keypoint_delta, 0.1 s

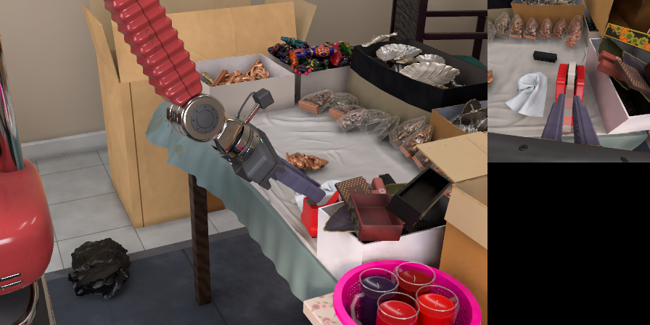R 121 528 965, 74 63 24, 23 9 -97, 14. Camera 610, 0 44 90, 100 1 0

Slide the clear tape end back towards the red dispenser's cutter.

R504500501502501495500500504
